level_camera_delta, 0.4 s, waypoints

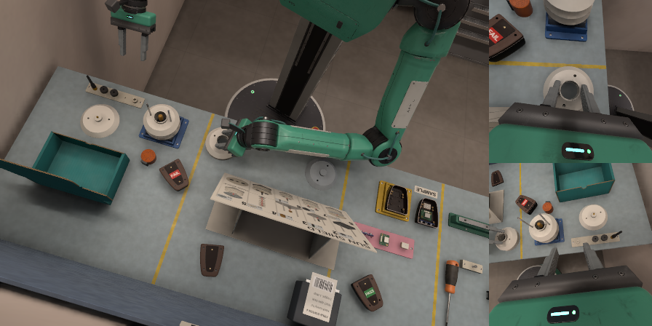R -241 829 607, -13 82 -56, -97 2 24, 51. L 32 983 410, -52 82 25, 41 -2 91, 41. Base. Camera 1030, 10 94 32, 99 -11 0

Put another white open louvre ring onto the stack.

R500500500 L498493495518500492490 B500500500
